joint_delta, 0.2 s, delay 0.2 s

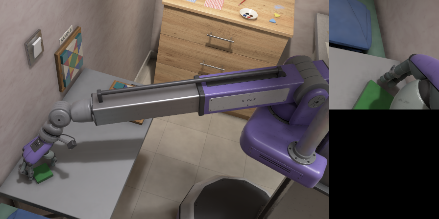R joints -41 81 307 21 -52 -38, 659 611 31, -2 -4 -100, 33 94 -5, 68, tips 15 6 122, 24 89 123, 6 89 123, -9 31 78, -19 32 71. Torso joints 699. Base. Camera 68 1003 1071, 29 -62 -73, -84 -53 12

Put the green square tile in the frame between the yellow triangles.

R500492501503508496484t500509500i500493500m500493500r500499499l500500500 B500500500
